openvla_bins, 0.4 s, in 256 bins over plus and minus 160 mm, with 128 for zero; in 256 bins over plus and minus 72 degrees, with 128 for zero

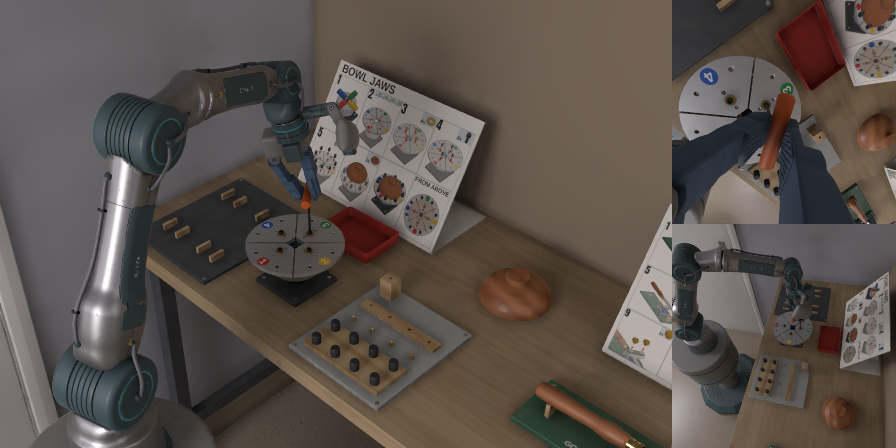R -47 -63 1804, 26 79 56, 96 -15 -23, 16. Base. Camera 1202, -1 -81 -59

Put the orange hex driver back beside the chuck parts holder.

133 121 118 128 111 116 0 128 128 128
